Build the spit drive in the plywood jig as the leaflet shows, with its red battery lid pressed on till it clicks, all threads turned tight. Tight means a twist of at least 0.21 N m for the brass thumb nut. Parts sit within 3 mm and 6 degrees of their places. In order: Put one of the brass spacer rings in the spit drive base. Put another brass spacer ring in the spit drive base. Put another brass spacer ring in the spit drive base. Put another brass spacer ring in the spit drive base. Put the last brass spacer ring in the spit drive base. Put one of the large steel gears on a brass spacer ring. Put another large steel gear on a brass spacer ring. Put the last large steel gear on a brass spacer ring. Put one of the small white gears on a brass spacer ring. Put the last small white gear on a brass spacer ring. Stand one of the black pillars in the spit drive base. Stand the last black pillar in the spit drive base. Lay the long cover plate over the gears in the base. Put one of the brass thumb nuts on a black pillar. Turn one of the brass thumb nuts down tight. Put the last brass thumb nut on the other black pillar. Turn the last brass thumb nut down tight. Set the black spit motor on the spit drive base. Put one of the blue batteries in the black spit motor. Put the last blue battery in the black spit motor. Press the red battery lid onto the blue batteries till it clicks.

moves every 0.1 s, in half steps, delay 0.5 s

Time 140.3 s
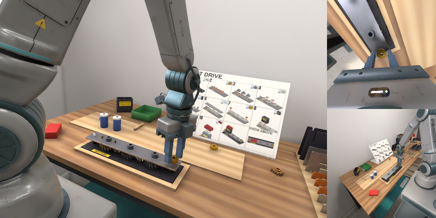C519 R516582373500600500568500573035e480451336

R501500502500500500484
hold
R500500500
hold
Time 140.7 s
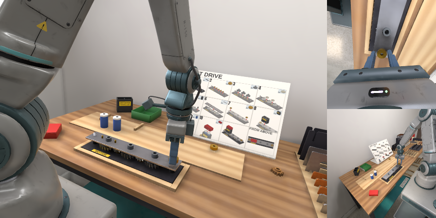C519 R516582373500600500516500599035e484452332

hold
hold
R500500500500544500500
R500500500500588500500
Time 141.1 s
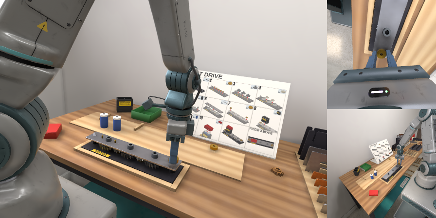C519 R516582373500600500513500599028e484452332

R500500500500614500500
R499500498502614499500
R499498498502614499500
R499498498500614500500
R499498498500614500500
R499498498500614500500
